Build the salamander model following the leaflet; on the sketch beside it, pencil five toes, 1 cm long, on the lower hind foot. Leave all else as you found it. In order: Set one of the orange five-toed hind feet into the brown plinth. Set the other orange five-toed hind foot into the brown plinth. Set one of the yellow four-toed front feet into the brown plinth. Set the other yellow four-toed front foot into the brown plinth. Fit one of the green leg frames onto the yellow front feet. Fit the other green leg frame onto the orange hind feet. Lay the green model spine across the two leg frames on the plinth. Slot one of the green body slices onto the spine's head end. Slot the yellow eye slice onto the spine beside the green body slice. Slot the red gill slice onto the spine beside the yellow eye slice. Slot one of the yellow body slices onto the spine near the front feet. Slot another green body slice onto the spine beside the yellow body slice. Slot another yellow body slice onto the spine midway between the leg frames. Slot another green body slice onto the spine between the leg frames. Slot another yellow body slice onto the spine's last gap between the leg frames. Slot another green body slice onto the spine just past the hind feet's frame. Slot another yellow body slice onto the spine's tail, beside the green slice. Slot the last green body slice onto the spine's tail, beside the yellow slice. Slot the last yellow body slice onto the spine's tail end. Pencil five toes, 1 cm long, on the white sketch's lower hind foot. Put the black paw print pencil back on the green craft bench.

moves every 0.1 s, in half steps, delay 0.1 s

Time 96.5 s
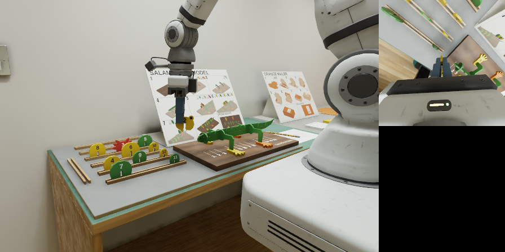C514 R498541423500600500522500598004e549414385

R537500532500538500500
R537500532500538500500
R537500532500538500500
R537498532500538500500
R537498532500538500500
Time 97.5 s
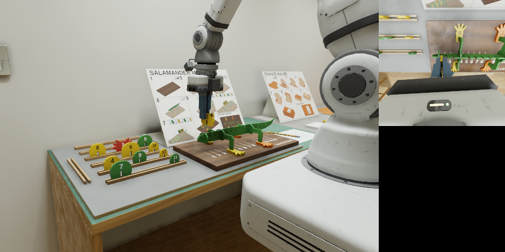C514 R515541439500600499577501564004e556414391

R510518508502510500500
R503518503
R500512500
hold
hold
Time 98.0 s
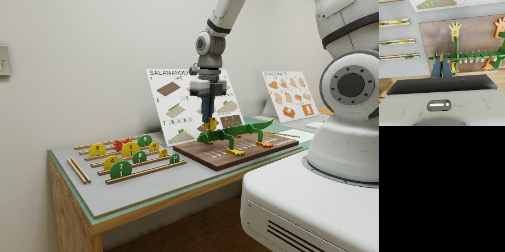C514 R516545440500600500579500561004e555415393

R500500500
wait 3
R500508500
R500516502498502499500
R500522502
R499524502
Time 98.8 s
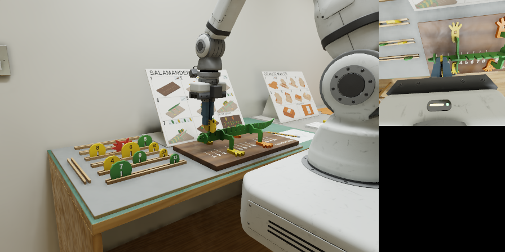C514 R516548441501600499580500560004e553416395

R500524500
R500524498
R500522500
R500520500
R500516500
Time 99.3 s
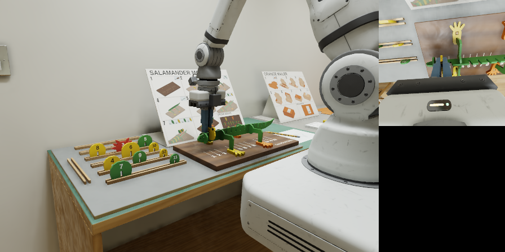C514 R516554441501600499580500560004e550419399

R500512500
hold
hold
hold
R500500500500500500510
hold
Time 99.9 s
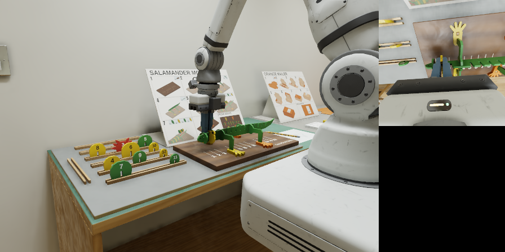C514 R516556441501600499580500560004e549420400

hold
hold
hold
hold
R502478500
R500456498500498500500
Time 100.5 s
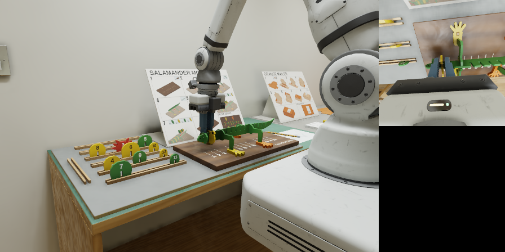C514 R516554441501600499580500560014e550419399

R487436499500490500500
R473432498500482500500
R456456498500472500500
R446484497500466500500
R440502498500462500500
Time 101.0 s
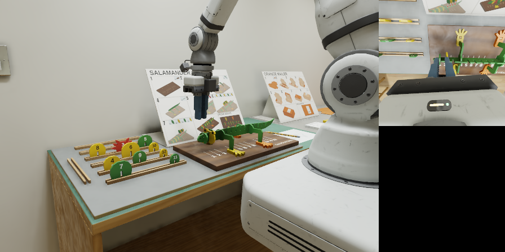C514 R508542440501600499567500574014e552416393

R438504499500460500500
R440502498500460500500
R441502496500460500500
R440504498500462502500
R440504498500462502500
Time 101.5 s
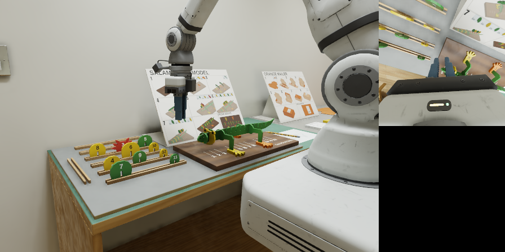C514 R492543439501600500537500593014e543420395

R439502496500460500500
R439502496500460500500
R440502498500462500500
R442502498499462502500
R442502498500460502500
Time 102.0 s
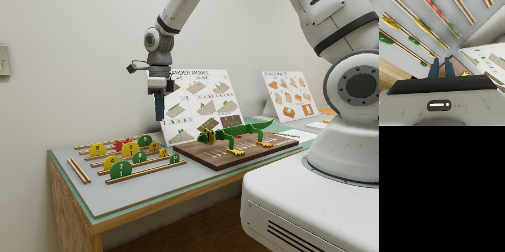C514 R476544439501600500502500600014e534425396

R439502496500460500500
R439502496500462500500
R440504498500462500500
R440502498500462502500
R439502496500460502500
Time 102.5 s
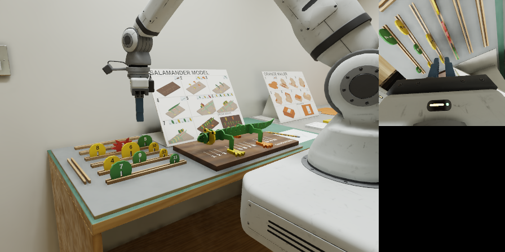C514 R461544438501600500467500594014e525431397

R439506496500460502500
R442512498500462500500
R454534499500470500500
R467552500500480500500
R484550500500490502500
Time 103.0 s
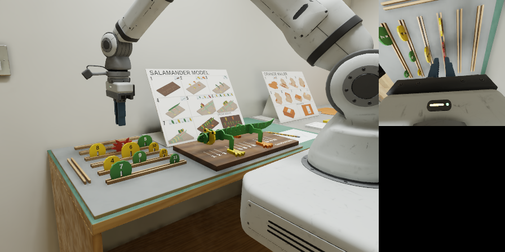C514 R448551437501600500441501581014e515440399

R494536499500496502500
R500520498
R500514500
hold
R502502500
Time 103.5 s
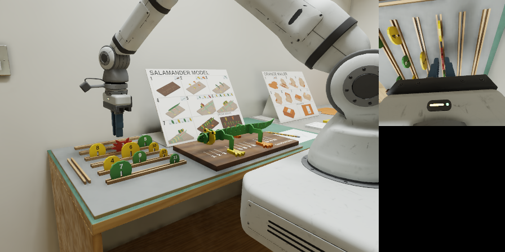C514 R447557437500600500439500580014e513443400

hold
hold
hold
R498512500
R497524503500498498500
R497534503
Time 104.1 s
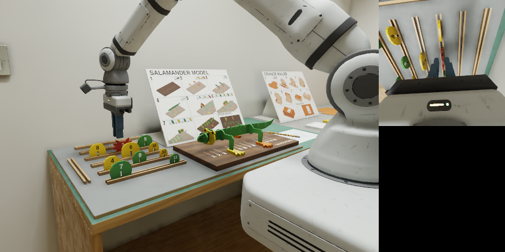C514 R447559437501600500439500579014e512445401

R500534500
R500526500
R500520500
R500514500
R500508500
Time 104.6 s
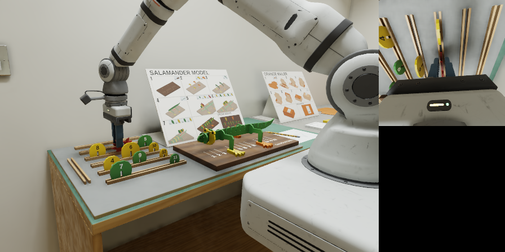C514 R446566437501600500439501579014e509448402

hold
R500502500
R500500500500500500486
hold
hold
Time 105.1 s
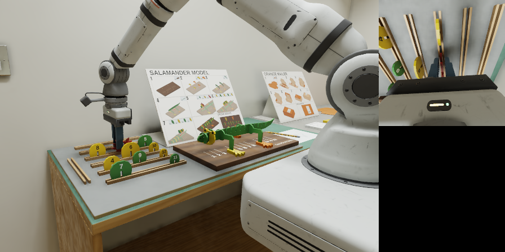C514 R446567437501600500439501579009e509449402

hold
hold
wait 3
R500482500
R500460500
R500432500
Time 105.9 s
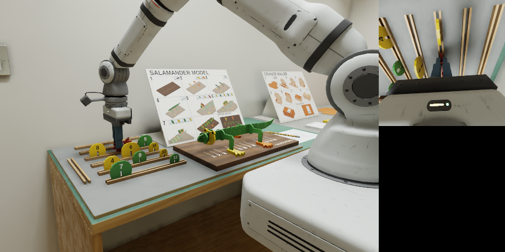C514 R446564437501600499439501579004e510447401

R504412499500502500500
R512400499500506500500
R525402500500514500500
R542434502500524500500
R557470505500534500500
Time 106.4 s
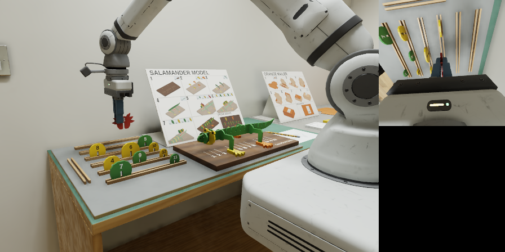C514 R450542437500600500445500583004e520434397

R563492505498538499500
R565498505500540498500
R565500505500538500500
R565500505500538500500
R565498505500538500500
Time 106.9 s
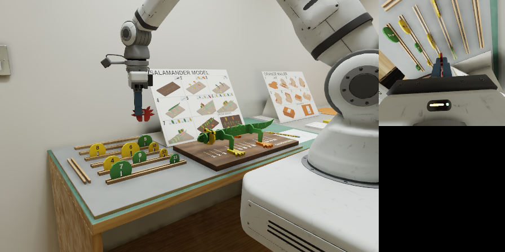C514 R466540439500600500476500597004e531427396

R563500505500538500500
R563500505500538500500
R563500505500540498500
R563498505500540498500
R563500505500538500500
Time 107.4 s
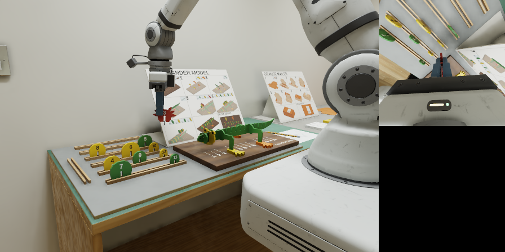C514 R483540440500600500511500599004e540421395

R565500505500538500500
R565500505500538500500
R565500505500538498500
R563500505500538500500
R563500505500538500500
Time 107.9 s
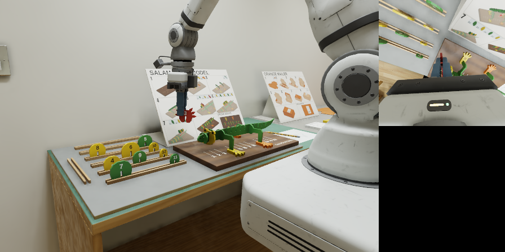C514 R499540442500600499544500590004e549417394

R565498505500538500500
R565498505500538498500
R561500504500538498500
R552504504500532500500
R544508504502526500500
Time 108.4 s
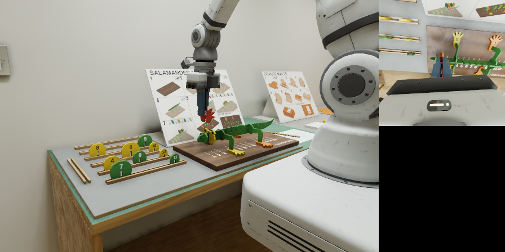C514 R516540444500600499572501569004e557414392

R530516503502518500500
R515522501
R504520501500502498500
R502514500
hold
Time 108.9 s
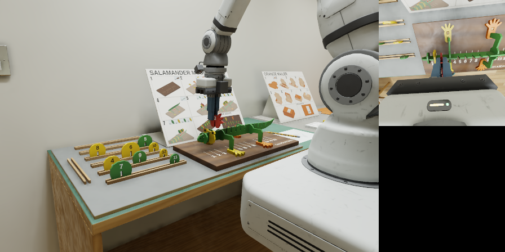C514 R521544444501600500579500561004e557415394

hold
hold
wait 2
R498508500498502500500
R497518503
R497524503
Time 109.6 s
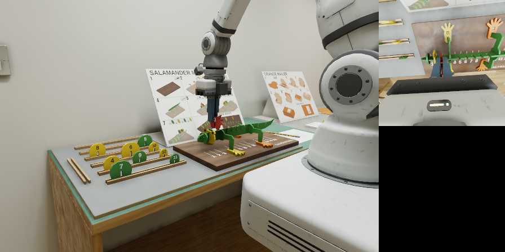C514 R521546444500600499580500561004e556416396

R500524500
R501524498
R500524500
R500524500
R500522500
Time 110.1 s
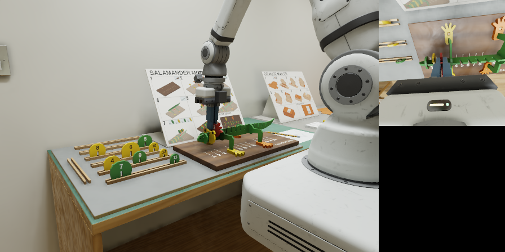C514 R521552444501600499580500561004e553418400

R500516500
R500512500
hold
R500502500
hold
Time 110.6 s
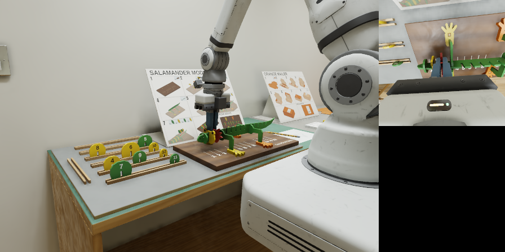C514 R521555444500600499580500561004e551420402

hold
hold
R500500500500500500510
hold
hold
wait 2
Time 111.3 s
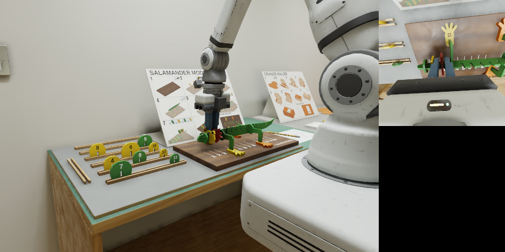C514 R521556444500600499580500561014e551420402

hold
R500480500
R498458500
R493432496500494502500
R483424488500488500500
R464446478500478500500
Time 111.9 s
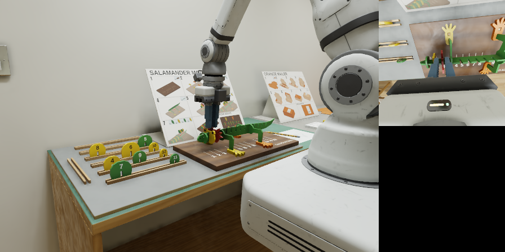C514 R519545444500600499578501563014e556415394

R447480470500468500500
R440500465500462500500
R440504465500462500500
R442502463500462500500
R440502465498462500500
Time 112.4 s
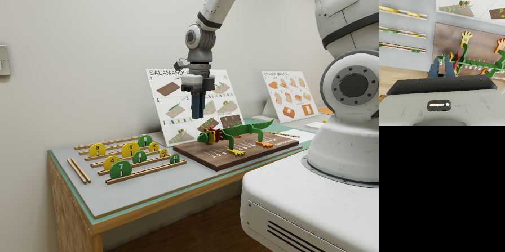C514 R506541435500600500556500583014e551415390

R440502465498462500500
R440502465500462502500
R440502465500464502500
R440502465500464500500
R440504465500462500500
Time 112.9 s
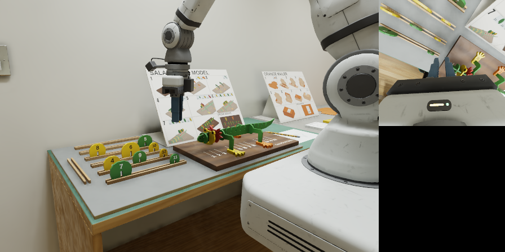C514 R490542426500600500525500597014e543417388

R440502465500462500500
R442500465499462502500
R442502465499462502500
R440502465500464500500
R440502463500464500500
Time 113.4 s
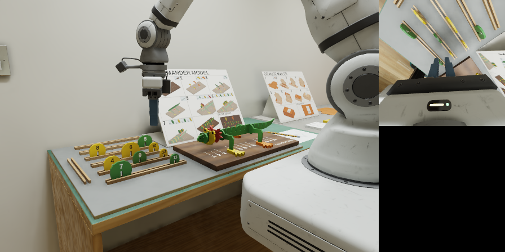C514 R475542417500600500491500600014e535421385

R440502463500462500500
R442502465500462502500
R440502465500462502500
R440504465500462500500
R442518467500464500500
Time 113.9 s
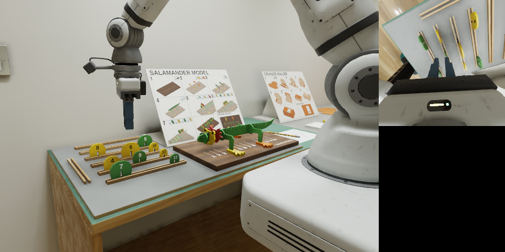C514 R459543407500600500458500591014e525425382

R447532468500466500500
R462548478499476502500
R481556488498488500500
R493548498500496500500
R498534499
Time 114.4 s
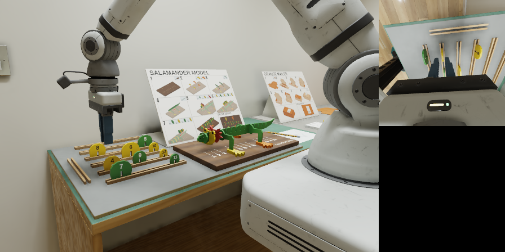C514 R450554401501600499439501579014e515433382

R500520498
R502512500
hold
R500502500
R500500500
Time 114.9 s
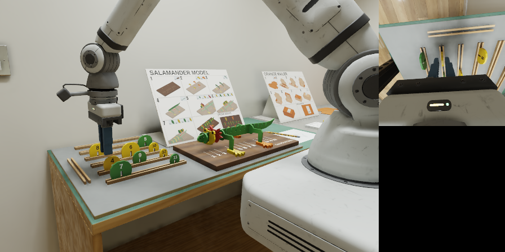C514 R449558401501600500439500579014e514434382

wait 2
R500514500
R498530500
R498534500
R500528500
R502518500
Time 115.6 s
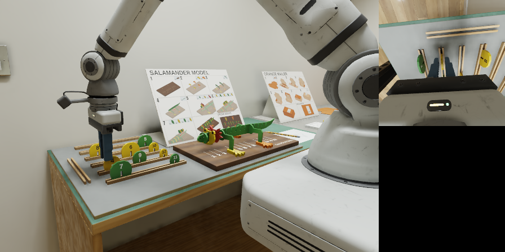C514 R449563401501600500439500579014e511437383

R500512500
R500506500
hold
hold
R500498500500500502485
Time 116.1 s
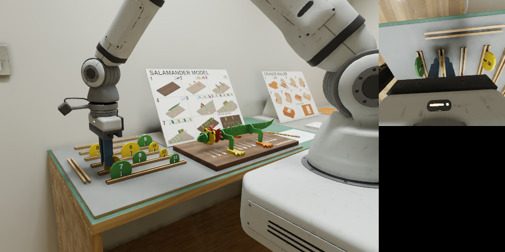C514 R449566401501600500439500579014e510438383

hold
hold
hold
hold
hold
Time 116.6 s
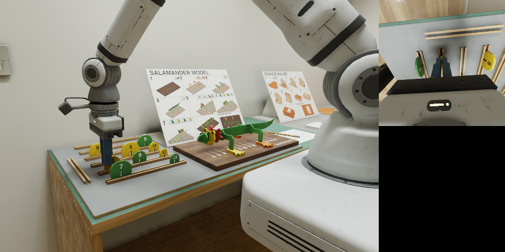C514 R449566401500600500439500579004e510438383

R500482500
R500460500
R500432500
R502412500
R509398504500504498500
